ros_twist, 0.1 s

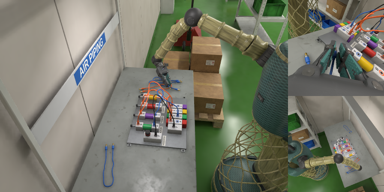R 639 -456 85, -29 85 -44, 94 35 4, 13. Base. Camera 865 861 1078, -2 -77 -64, -100 6 -4

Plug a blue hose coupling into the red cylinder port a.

twist: {linear: {x: 0.045, y: -0.082, z: 0.252}, angular: {x: -0.34, y: -0.39, z: 0.26}}
gripper: {position: 0.000}
cmd_vel: {linear: {x: 0.000, y: 0.000}, angular: {z: 0.00}}
